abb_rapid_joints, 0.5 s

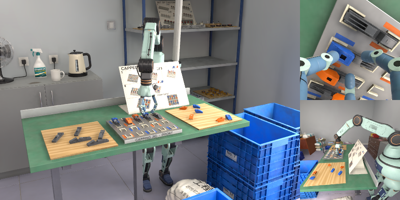R joints 30 58 67 3 52 -32, 546 -318 64, 0 0 -100, 100 1 0, 41, tips 0 -28 147, 25 14 146, -25 14 147. Torso joints 311. Base. Camera 1990 -950 603, -87 39 -29, 42 91 -1
MoveAbsJ [29.5,57.7,66.5,2.8,51.5,-31.5], vmax, fine, tool0;
g_MoveTo 41.2;
Set_thumb [0.0,-28.4,146.6];
Set_index [24.9,14.1,146.5];
Set_middle [-25.0,14.3,146.6];
Set_torso [310.9];
Set_base [0.0,0.0,0.0];

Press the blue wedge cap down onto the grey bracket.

MoveAbsJ [29.2,60.7,63.6,2.9,51.2,-31.3], vmax, fine, tool0;
g_MoveTo 41.0;
Set_thumb [0.0,-28.8,146.7];
Set_index [24.7,14.1,146.5];
Set_middle [-25.0,14.2,146.7];
